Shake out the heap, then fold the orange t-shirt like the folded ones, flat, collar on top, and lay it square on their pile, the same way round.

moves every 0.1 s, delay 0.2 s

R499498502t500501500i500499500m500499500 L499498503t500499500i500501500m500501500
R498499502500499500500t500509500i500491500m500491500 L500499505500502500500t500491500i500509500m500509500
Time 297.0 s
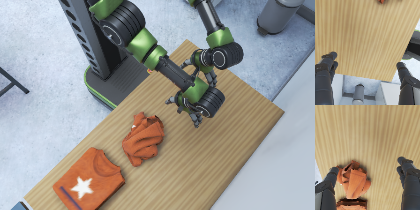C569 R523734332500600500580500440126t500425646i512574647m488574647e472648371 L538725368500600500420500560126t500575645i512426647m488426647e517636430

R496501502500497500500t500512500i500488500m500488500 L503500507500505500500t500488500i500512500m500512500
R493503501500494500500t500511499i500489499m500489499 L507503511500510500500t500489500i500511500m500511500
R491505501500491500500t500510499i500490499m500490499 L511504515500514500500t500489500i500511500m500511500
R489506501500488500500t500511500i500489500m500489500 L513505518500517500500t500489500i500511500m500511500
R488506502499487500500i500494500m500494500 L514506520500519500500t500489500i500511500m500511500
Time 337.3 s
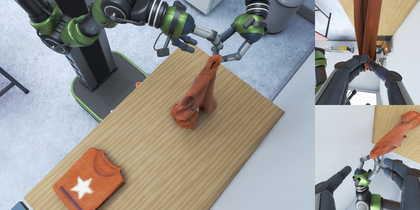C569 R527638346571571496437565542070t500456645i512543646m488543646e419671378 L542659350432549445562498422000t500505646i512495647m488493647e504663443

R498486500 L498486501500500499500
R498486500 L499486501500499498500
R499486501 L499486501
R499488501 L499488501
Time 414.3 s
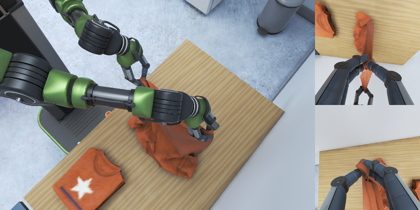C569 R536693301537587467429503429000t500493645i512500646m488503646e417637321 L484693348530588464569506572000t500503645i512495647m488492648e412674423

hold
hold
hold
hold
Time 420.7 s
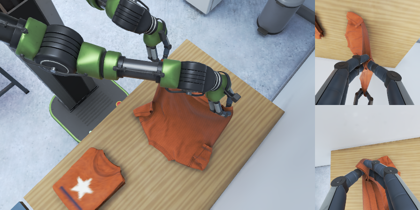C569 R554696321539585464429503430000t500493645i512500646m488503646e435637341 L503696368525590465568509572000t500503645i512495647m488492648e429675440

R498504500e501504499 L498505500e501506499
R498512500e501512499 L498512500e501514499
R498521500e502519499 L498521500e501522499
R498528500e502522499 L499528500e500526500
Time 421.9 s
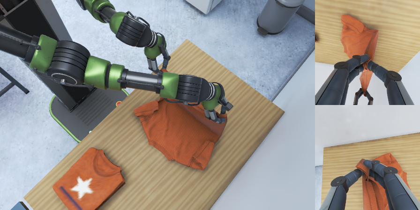C569 R554716321539585464429503430000t500493645i512500646m488503646e435653341 L503716368525590465568509572000t500503645i512495647m488492648e429691441

R498524500e501525500 L499525500e501527498
R498522500e501526500 L498523500e501527498
R498518500e500526500 L498519500e502527497
R498511500e500518500 Le502519497
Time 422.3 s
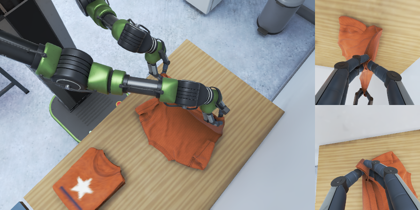C569 R554725321539585464429503430000t500493645i512500646m488503646e435662341 L503724368525590465568509572000t500503645i512495647m488492648e429700441

hold
hold
hold
hold
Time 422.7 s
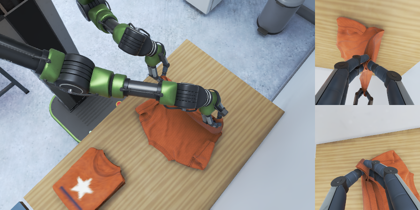C569 R554728321539585464429503429000t500493645i512500646m488503646e435670341 L503728368525590465568509572000t500503645i512495647m488492648e429707440

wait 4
B500507500
B500520500
R500499502 B500534500
B500544500
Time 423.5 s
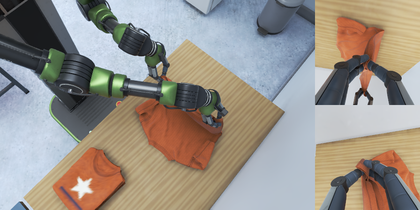C569 R554728321539585464429503429000t500493645i512500646m488503646e435670342 L503728368525590466568508572000t500503645i512495647m488492648e430707441

B500550500
B500550500
B500544500
B500534500
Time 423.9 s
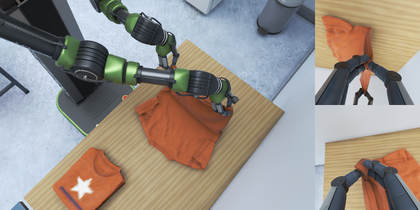C569 R566728335539585464429503429000t500493645i512500646m488503646e447669355 L515728382525590465568509572000t500503645i512495647m488492648e441707454

B500520500
hold
hold
hold
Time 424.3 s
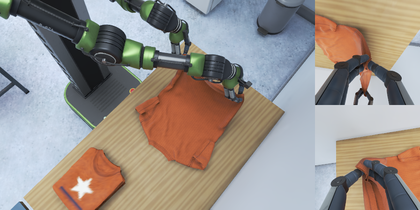C569 R577729347539585464429503430000t500493645i512500646m488503646e457670366 L526728394525590465569509572000t500503645i512495647m488492648e452707465

L500500501
hold
hold
hold
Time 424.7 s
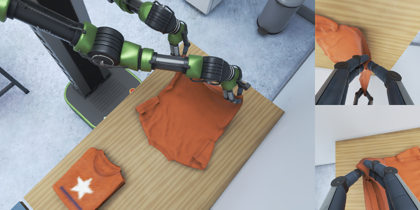C569 R576728345539585464429503430000t500493645i512500646m488503646e457670365 L524728392525590466569508572000t500503645i512495647m488492648e452707465

hold
hold
hold
hold
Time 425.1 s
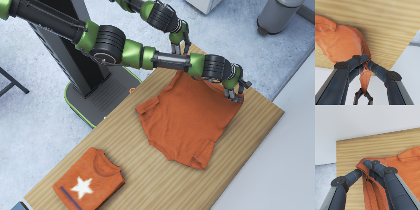C569 R577729346539585464429503429000t500493645i512500646m488503646e457670366 L526729393525590465568509572000t500503645i512495647m488492648e452707465

hold
hold
hold
hold
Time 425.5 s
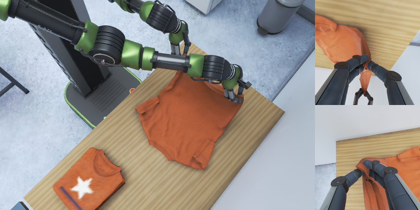C569 R577729346539585464429503430000t500493645i512500646m488503646e457670366 L525728393525590465568509572000t500503645i512495647m488492648e452707465

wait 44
R498499500
R498503500e501503499 L499503500e501504499
R498510500e501510499 L499511500e501512499
R498520500e501518499 L498520500e501520499
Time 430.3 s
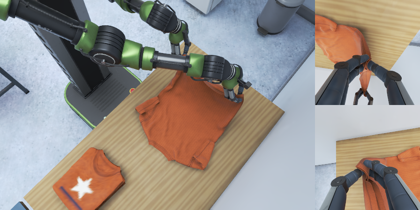C569 R577729346539585464429503430000t500493645i512500646m488503646e457670366 L525728393525590465568509572000t500503645i512495647m488492648e452707465

R499528500e502522499 L498528500e500525500
R499531500e502524499 L499531500e500527500
R499530500e502524499 L499531500e500527500
R498526500e501525499 L499527500e500527499
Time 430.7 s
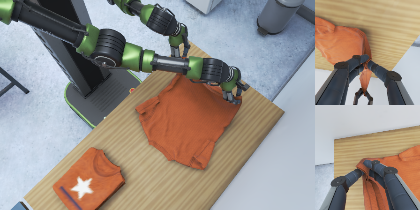C569 R576734346539585464429503429000t500493645i512500646m488503646e457675366 L525734393525590465568509572000t500503645i512495647m488492648e452712465

R498525500e501525499 L498526500e501526499
R498524500e501525499 L498524500e501526499
R498525500e501525499 L498525500e501527499
R499523500e501526499 L499523500e501527498
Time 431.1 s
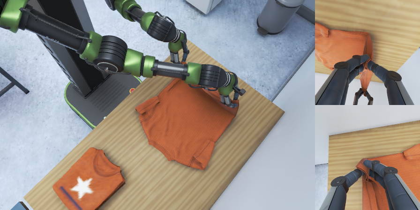C569 R577744346539585464429503430000t500493645i512500646m488503646e457683366 L525744393525590465568509572000t500503645i512495647m488492648e451721466

R499518500e500526500 L499518500e502526497
hold
hold
R498499500
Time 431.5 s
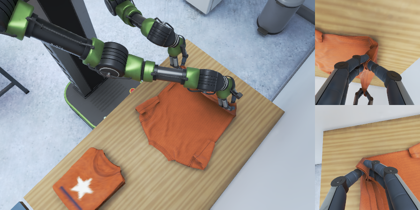C569 R577753346539585464429503429000t500493645i512500646m488503646e457692366 L525752393525590465569509572000t500503645i512495647m488492648e451730465

hold
hold
hold
hold
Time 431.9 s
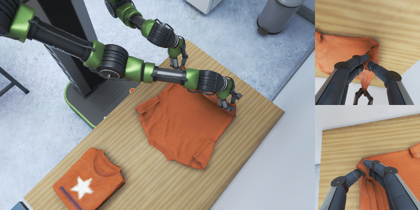C569 R577753346539585464429503429000t500493645i512500646m488503646e457695366 L525753393525590465568509572000t500503645i512495647m488492648e452732465

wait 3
B500504500
B500515500
B500530500
B500542500
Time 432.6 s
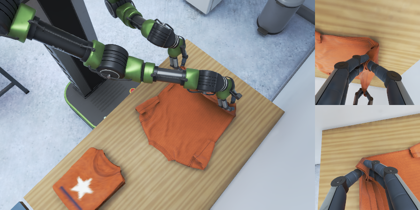C569 R577753346539585464429503429000t500493645i512500646m488503646e458695366 L525753393525590465568508572000t500503645i512495647m488492648e452732465

B500546500
B500543500
B500532500
B500517500
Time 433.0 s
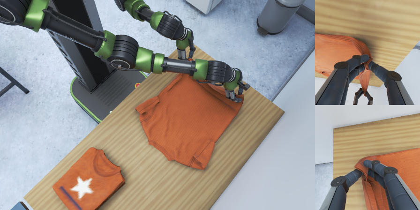C569 R588754358539585464429503429000t500493645i512500646m488503646e468694378 L536753405525590465568509572000t500503645i512495647m488492648e463732477

hold
hold
hold
hold
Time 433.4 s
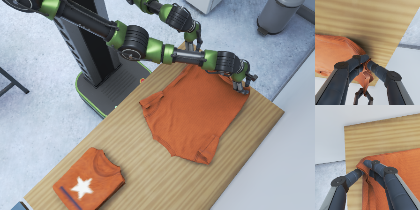C569 R594754365539585464429503430000t500493645i512500646m488503646e474695384 L543753412525590465569509572000t500503645i512495647m488492648e469732484

hold
hold
hold
hold
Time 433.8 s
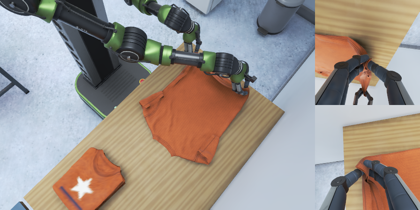C569 R593754364539585464429503429000t500493645i512500646m488503646e474695384 L542753412525590465568509572000t500503645i512495647m488492648e468732484

hold
L499499500
R499499501
hold
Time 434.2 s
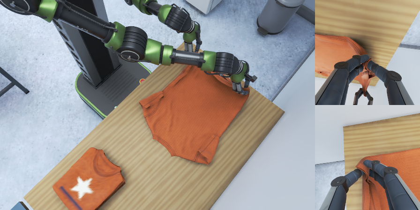C569 R593753364539585464429503429000t500493645i512500646m488503646e474695384 L542753412525590465568509572000t500503645i512495647m488492648e469732484

hold
hold
R498499500 L498500500
R498504500e501504499 L499505500e501506499
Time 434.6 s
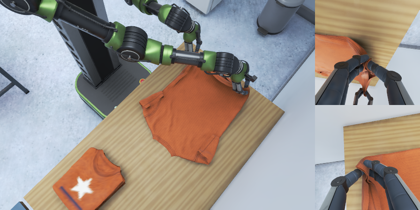C569 R594754365539585464429503429000t500493645i512500646m488503646e474695384 L542753412525590465568509572000t500503645i512495647m488492648e469732484

R498513500e501513499 L499513500e501514499
R499523500e502520499 L499523500e500522499
R499529500e502524499 L499528500e500526500
R499529500e502524499 L499530500e500527500
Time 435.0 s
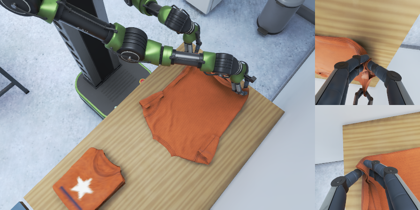C569 R593756365539585464429503429000t500493645i512500646m488503646e474696384 L542756412525590465568509572000t500503645i512495647m488492648e469733484

R499526500e501525500 L499527500e500527500
R499518500e500524500 L498519500e502525498
L498510500
hold
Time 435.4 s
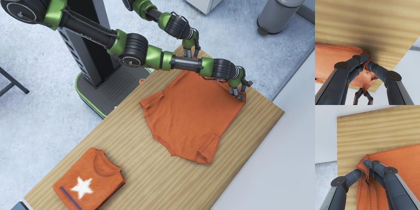C569 R594766365539585464429503430000t500493645i512500646m488503646e474704384 L542766412525590465568509572000t500503645i512495647m488492648e468742484

hold
hold
hold
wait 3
R498499500
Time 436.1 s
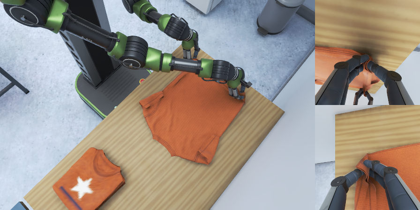C569 R594768365539585464429503429000t500493645i512500646m488503646e474709384 L542767412525590465568509572000t500503645i512495647m488492648e469746484

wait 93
B500502500
B500510500
B500518500
B500518500
B500510500
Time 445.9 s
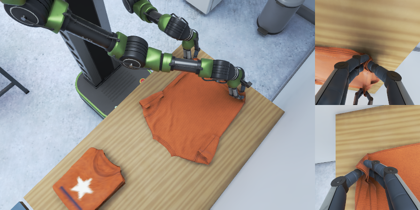C569 R594768365539585465429503429000t500493645i512500646m488503646e475709385 L543767412526590466568508572000t500503644i512495647m488492648e470746485

L499499500
hold
hold
hold
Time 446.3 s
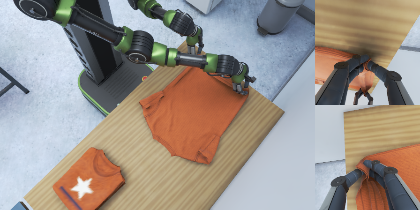C569 R599768370539585464429502429000t500493645i512500646m488503646e479709389 L547768417525590465568509572000t500503644i512495647m488492648e473746489

hold
hold
hold
hold
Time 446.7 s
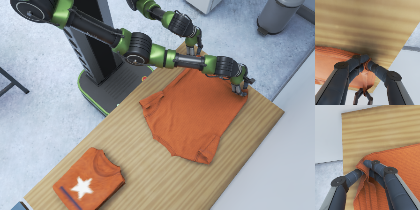C569 R598768369539585464429503430000t500493645i512500646m488503646e478709389 L546767416525590465568509572000t500503644i512495647m488492648e473746488

hold
hold
hold
hold
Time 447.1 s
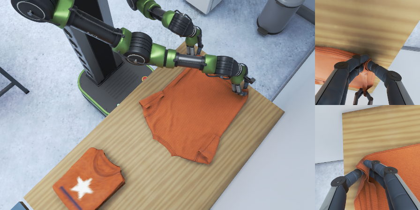C569 R598768369539585464429503430000t500493645i512500646m488503646e478709389 L546767416525590465568509572000t500503644i512495647m488492648e473746488

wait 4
R500499501499500499500 L500499501500500501500
R501499501 L500499502501501503500
R502499502498500498500 L501500503501501506500
R503499501497500497500 L502501503502501508500
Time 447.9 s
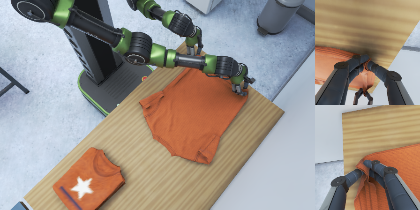C569 R598768369539585464429503430000t500493645i512500646m488503646e478709389 L546767416525590465568509572000t500503644i512495647m488492648e473746488

R504500502497500496500 L503501504502501509500
R504500502496500496500 L503500504502501509500
R505499502496500496500 L502500505502501509500
R505499502496500496500 L502500505503501509500
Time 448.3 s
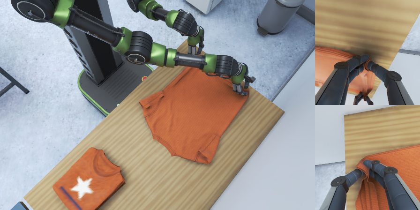C569 R599768370541583462429503429000t500493645i512500646m488503646e479708390 L547768417517593467569513572000t500503644i512495647m488492648e475746485

R504500502497499496500 L502501504503502509500
R504500502497499496500 L503501504502502509500
R504500502497500496500 L503501504502502510500
R504499502496500496500 L502500505502501509500
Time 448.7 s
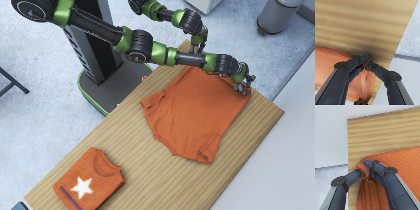C569 R601768370545579459429503429000t500493645i512500646m488503646e479708391 L548768419507595469568518571000t500503644i512495647m488492648e478747482

R504499502497500496500 L502500504502501508500
L501500503501501506500
R501499500499500498500 L500500501501501504500
R499499500499500499500
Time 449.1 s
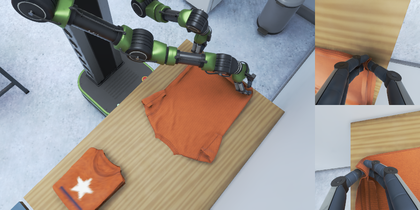C569 R603768371549575456430504429000t500493645i512500646m488503646e480707392 L549769421496596471567524570000t500503644i512495647m488492648e481746478

L499499500
R498499500
hold
hold
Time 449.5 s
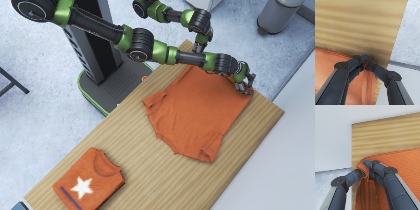C569 R604768371550574455430504429000t500493645i512500646m488503646e480707392 L549769421493596472567526570000t500503644i512495647m488492648e483746477

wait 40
R499498501t500529480i500478486m500478486 L499499501t500473481i500524486m500527484
Rt500512492i500495495m500494495 L500499502t500491492i500508494m500510492
Rt500489499i500517500m500516500 L501499502t500515500i500486499m500489498
R499498501t500478501i500523501m500523501 L501498502t500526502i500481500m500480499
R499498501t500475502i500528501m500526501 L501498502t500528503i500476501m500478500
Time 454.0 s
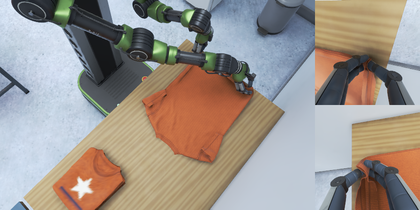C569 R604768371550574455430504429000t500493644i512501645m488504646e480707392 L550769421493596472567526570000t500504643i512494646m488492647e483746477

R500497501t500485501i500518500m500515500 L501498502t500517501i500485501m500486501
Rt500495500i500508500m500506500 L501498502t500505500i500493500m500495500
R499497501t500501500 L501498502i500499500
R499498502m500499500 L500499502
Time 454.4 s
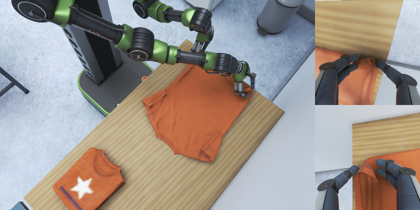C569 R604768371550574455430504429041t500470645i512528646m488528646e481706392 L550769422493596472567526570042t500530646i512472647m488472647e483746477

R499498502m500499500 L500499502
L501499503
R499497501 L501497502
R498493501501501500500 L501493501500501498500
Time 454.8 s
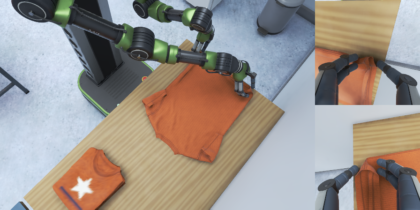C569 R605768372550574455430504429040t500471645i512529646m488528646e481706392 L551768423493596472567526570041t500530646i512472647m488472647e483746477

R497487501502501500500 L501488500500503497500
R494480501504502501500 L501481500501506494500
R492474500504503501500 L502476500501508493500
R490470500505504501500 L502472499502509491500
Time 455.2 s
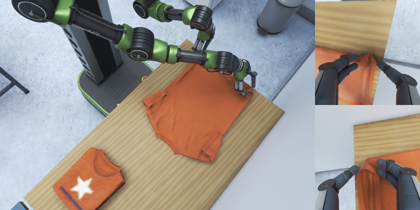C569 R605766372549575456429505429040t500471645i512529646m488528646e480707393 L552766423494596472568524569041t500529646i512472647m488472647e483746477

R490469500505504501500 L503470499502510491500
R491469500506505501500 L503470498502510491500
R492469500505504501500 L503470498502510492500
R493473500504504501500 L502475499502509493500
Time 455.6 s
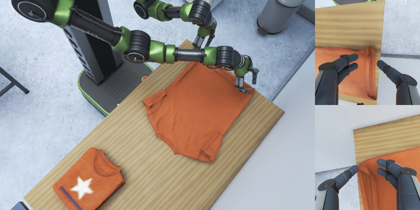C569 R602756372546578458426508433040t500471645i512529646m488528646e477711393 L553757423501597474577516561041t500529646i512472647m488472647e484746476

R493479501503503501500 L501480500501507494500
R495487501 L500488500
hold
hold
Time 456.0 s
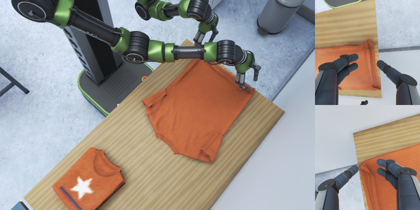C569 R600748372544580460424510436040t500471645i512529646m488528646e476712392 L554749423506597476584509554041t500529646i512472647m488472647e486746474

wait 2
L499499500
hold
R496498496502501500500t500491500i500508500m500509500 L500500499502501500500t500508500i500492500m500492500
R493498490504504499500t500490500i500509500m500510500 L502501496504503500500t500515500i500485500m500485500
R486497481507507499500i500508500 L504504492506506500500t500513500i500487500
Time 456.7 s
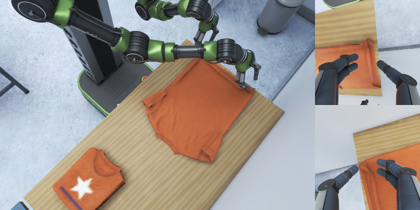C569 R600747373543581460423510437040t500471645i512529646m488528646e476712392 L554749423506597476584508553041t500530646i512471647m488471647e486746474

R480496472509511499500 L506507489508508500500
R475494465511514499500 L507509487510510501500m500497500
R473495461512515499500 L508509487510510501500
R472495461512516499500 L508510487510510501500
